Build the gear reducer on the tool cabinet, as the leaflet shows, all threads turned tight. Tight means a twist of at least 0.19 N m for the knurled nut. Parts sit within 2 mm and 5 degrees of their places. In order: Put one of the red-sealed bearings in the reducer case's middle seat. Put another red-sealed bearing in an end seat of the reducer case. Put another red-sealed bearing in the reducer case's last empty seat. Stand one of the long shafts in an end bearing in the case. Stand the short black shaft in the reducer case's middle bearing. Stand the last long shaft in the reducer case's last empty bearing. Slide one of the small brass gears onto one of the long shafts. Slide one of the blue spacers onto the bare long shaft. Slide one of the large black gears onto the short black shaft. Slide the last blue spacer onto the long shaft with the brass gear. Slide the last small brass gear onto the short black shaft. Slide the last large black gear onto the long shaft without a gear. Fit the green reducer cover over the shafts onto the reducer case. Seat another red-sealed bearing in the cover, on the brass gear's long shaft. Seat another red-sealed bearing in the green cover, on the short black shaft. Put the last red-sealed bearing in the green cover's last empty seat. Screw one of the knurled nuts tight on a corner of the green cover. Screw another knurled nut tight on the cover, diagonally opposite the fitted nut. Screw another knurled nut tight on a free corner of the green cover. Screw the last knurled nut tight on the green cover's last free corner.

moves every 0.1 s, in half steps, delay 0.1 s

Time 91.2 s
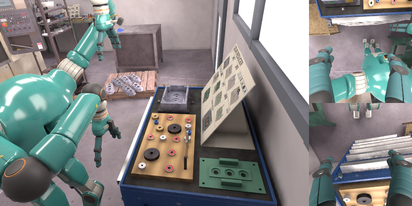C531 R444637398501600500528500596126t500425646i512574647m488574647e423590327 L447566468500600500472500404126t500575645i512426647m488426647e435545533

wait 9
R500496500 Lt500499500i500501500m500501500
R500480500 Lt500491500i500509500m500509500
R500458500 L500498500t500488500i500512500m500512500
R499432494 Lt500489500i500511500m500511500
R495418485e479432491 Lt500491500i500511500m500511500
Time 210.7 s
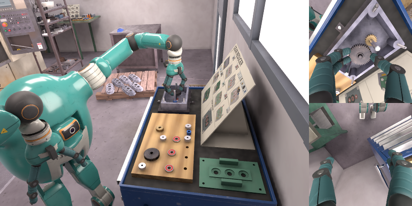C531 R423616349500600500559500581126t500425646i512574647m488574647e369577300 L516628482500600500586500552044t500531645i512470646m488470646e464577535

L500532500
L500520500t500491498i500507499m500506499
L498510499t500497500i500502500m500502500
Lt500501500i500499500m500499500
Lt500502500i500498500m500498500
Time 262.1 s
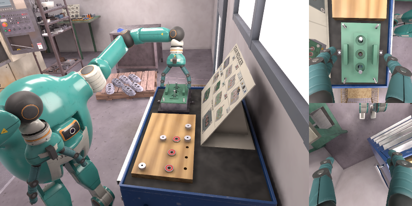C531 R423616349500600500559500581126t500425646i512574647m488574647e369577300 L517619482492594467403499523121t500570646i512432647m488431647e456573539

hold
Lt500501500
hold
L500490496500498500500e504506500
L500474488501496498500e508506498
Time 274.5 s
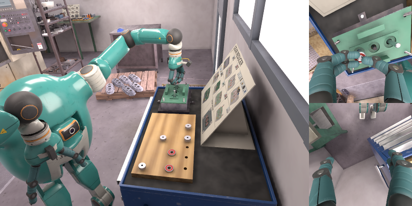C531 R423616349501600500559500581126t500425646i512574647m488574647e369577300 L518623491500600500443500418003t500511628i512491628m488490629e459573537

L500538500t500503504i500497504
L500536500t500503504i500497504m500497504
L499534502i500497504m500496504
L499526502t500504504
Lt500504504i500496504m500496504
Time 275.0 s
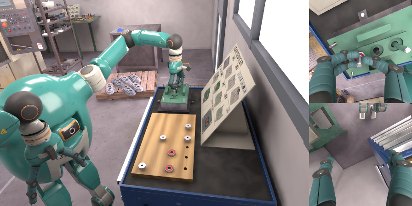C531 R423616349500600500559500581126t500425646i512574647m488574647e369577300 L518628491501600500443501418003t500511628i512490630m488490629e459573538

hold
Lt500505505
L500516500m500495505
L500500500
L499476502t500506505i500496504
L502440501
L500414493t500502498i500498498m500498498e517502492
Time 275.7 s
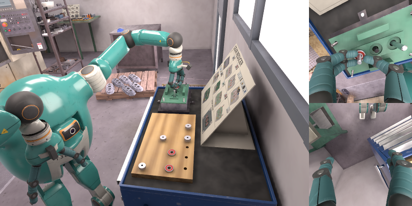C531 R423616349500600500559500581126t500425646i512574647m488574647e369577300 L518624492500600500443500418012t500515633i512486634m488486634e459573537

L494432458500504500500t500508497i500491497m500491497e534502481
L491466422500506500500t500510498i500489498m500489497
L489496403502508501500t500509499i500491499m500491498
L488512397502508501500t500505498
L486520396500508500500t500502499
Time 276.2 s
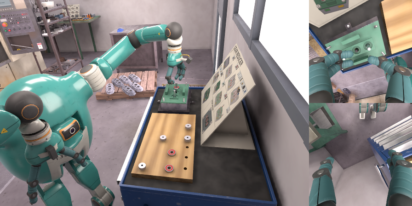C531 R423616349500600500559500581126t500425646i512574647m488574647e369577300 L516613474500600501439500421032t500525631i512476631m488476631e468573531

L485522398500508500500
L487522399499508502500
L490522398497508501500
L488520397498508499500
L487520399500508500500
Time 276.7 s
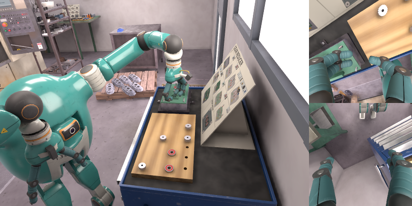C531 R423616349500600500559500581126t500425646i512574647m488574647e369577300 L512619446500600501433500426034t500527630i512476631m488475630e482572516

L488520397500506500500
L488522397498506499500e538500420
L488522397497508501500
L487520399499508502500
L487520399500508500500
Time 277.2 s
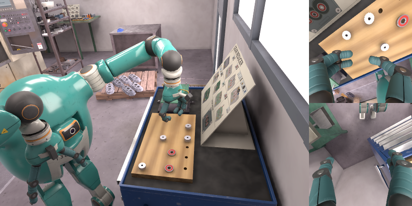C531 R423616349500600500559500581126t500425646i512574647m488574647e370577300 L508624418499600500428500430034t500527630i512475631m488475630e494573494

L488520397498508499500
L489520400498508499500
L489518410500508500500
L491514430500506500500e500502431
L494510453
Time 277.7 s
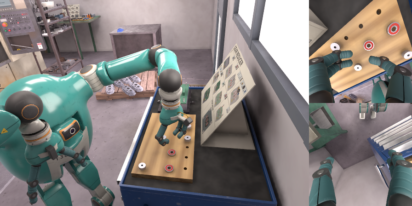C531 R423616349500600500559500581126t500425646i512574647m488574647e370577300 L505630392499600501423500436034t500527630i512476631m488475630e498576468

L498504477498502499500
L500502493
hold
hold
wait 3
L498520499
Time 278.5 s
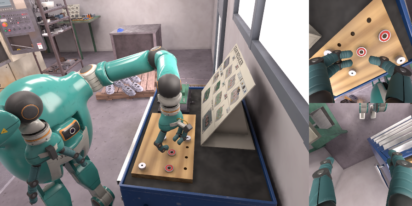C531 R423616349500600500559500581126t500425646i512574647m488574647e369577300 L504631387500600500423500437034t500527630i512475631m488475630e498576462

L497538498
L497542498
L499532497
L500518500
hold
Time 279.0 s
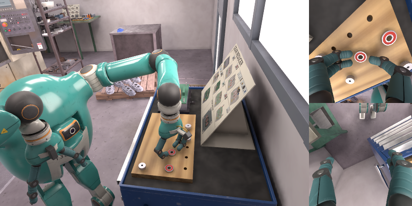C531 R423616349500600500559500581126t500425646i512574647m488574647e369577300 L504638387500600501422500437034t500527630i512475631m488475630e499580462

hold
Lt500494500i500505500m500504500
Lt500493500m500505500
Li500505500
Li500505499m500505500
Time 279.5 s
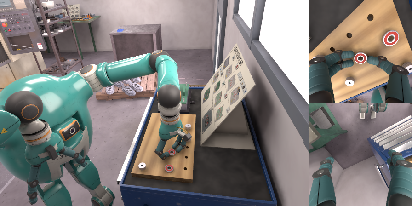C531 R423616349500600500559500581126t500425646i512574647m488574647e369577300 L504639387500600500422500437025t500521630i512479631m488478630e499580462

Lt500498500i500505500m500505501
Lt500501500i500501500m500505500
Lt500500498i500501499m500501499
L500502500t500496496i500504497m500503497
Lt500494496i500505497m500504497
Lt500496498i500504498m500503498
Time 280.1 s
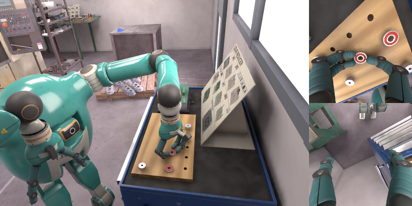C531 R423616349500600500559500581126t500425646i512574647m488574647e369577300 L504639387500600500423500437021t500521629i512482630m488482630e499580462

Lt500495498i500505498m500504498
hold
Lt500493498i500507498m500506498
hold
Lt500493497
L502498501t500491496i500508496m500507496
L501482506i500509496m500508496
L502462518t500490496i500510496
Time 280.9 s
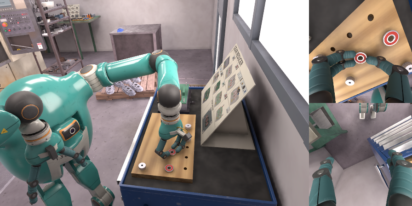C531 R423616349500600500559500581126t500425646i512574647m488574647e369577300 L504638387500600501423500437021t500520629i512482631m488482631e499580462

L503456550
L506462583
L509470601501500498500
L510480606
L511484605503500499500e480486597
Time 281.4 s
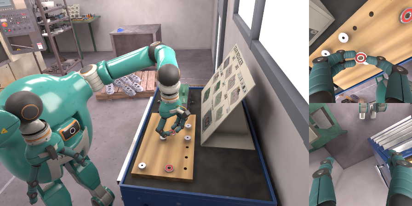C531 R423616349500600500559500581126t500425646i512574647m488574647e369577300 L506629406501600500423501437020t500520630i512483631m488483631e498576478

L511482605503500499500e471486596
L510482606e465490594
L510482606503500499500
L510484606
L511482605501500498500
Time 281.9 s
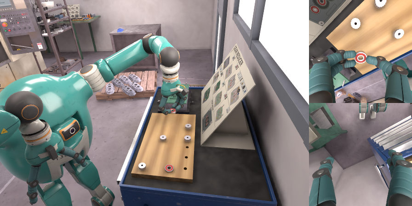C531 R423616349500600500559500581126t500425646i512574647m488574647e369577300 L509624435502600502423502437020t500521630i512483631m488483631e490573504

L511482605
L510482606503500499500
L510482606503500499500
L509482604
L511482600501500498500
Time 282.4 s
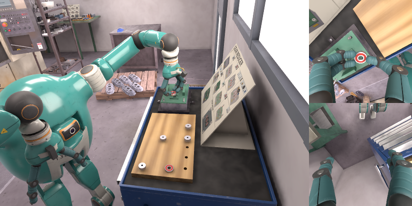C531 R423616349500600500559500581126t500425646i512574647m488574647e369577300 L512619464503600502423504437020t500521630i512483631m488483631e475572525

L510486595
L507498571503500499500e462508530
L505510544
L504508519
hold
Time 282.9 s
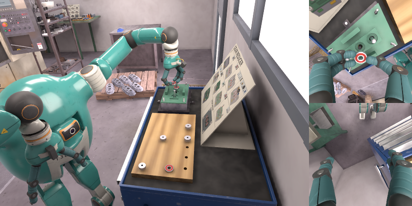C531 R423616349500600500559500581126t500425646i512574647m488574647e369577300 L514618483503600503423505437020t500521630i512483631m488483631e462573535

hold
hold
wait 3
L505512496495500504500
L510524492490500508500
L510532492490500508500
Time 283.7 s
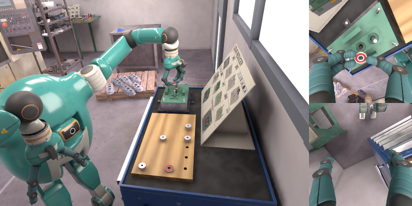C531 R423616349500600500559500581126t500425646i512574647m488574647e369577300 L515619483502600502423503437020t500521630i512483631m488483631e462573535

L507534493494500506500
L504528498496500502500
L501520498
L500510500
L500504500
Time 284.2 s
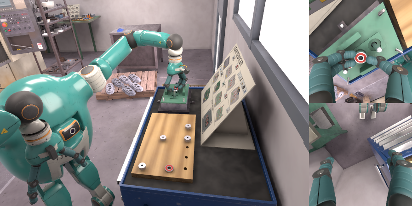C531 R423616349500600500559500581126t500425646i512574647m488574647e369577300 L516626482498600497423496437020t500521630i512483631m488483631e463574535

hold
hold
L500502500t500494497i500504498m500504498
L500500500t500500499i500499500m500501500
L498498499504500498500t500502500i500498500m500498500
L498494499508500495500t500503500i500497500m500497500
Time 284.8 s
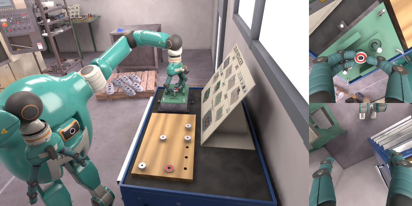C531 R423616349500600500559500581126t500425646i512574647m488574647e369577300 L516626482499600497423497437021t500521630i512483631m488483631e462574535

L497492498509500494500t500502500i500497500
L497494498507500493500
L498496499505500496500t500499500
L500498500
hold
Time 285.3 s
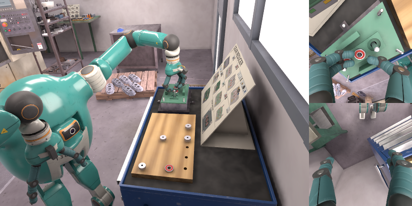C531 R423616349500600500559500581126t500425646i512574647m488574647e369577300 L516625481504600503423505437026t500523630i512480631m488480631e463573535

Lt500494500i500505500m500504500
Lm500505500
Lt500495499i500506499m500505500
Lt500497500i500506500m500505500
Lt500497500i500506500m500505500
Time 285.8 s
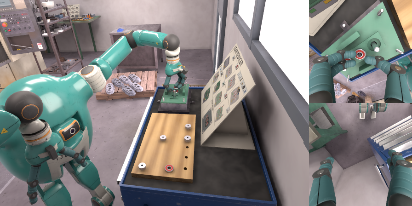C531 R423616349500600500559500581126t500425646i512574647m488574647e369577300 L516625481504600503423505437016t500517630i512484631m488484631e463573535

Lt500497500m500505500
Lt500496500
Lt500499499i500502499m500501499
Lt500495496i500505497m500505497
Lt500499498i500502499m500502499
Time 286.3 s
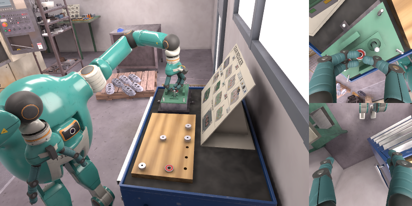C531 R423616349500600500559500581126t500425646i512574647m488574647e369577300 L516625481504600503423505437006t500513630i512490631m488489630e463573535

L500502500t500496497i500504498m500504498
L500508500t500500502i500498502m500498502
L500514500i500497501
L500518500
L500518500t500501501
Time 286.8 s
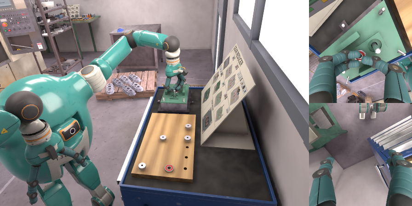C531 R423616349500600500559500581126t500425646i512574647m488574647e369577300 L516627481503600504423505437002t500511629i512491630m488490630e463573535

L500518500
L500522500
L500522500
Lt500502502
Lt500499501i500501500m500501500
Lt500497499i500503499m500503499
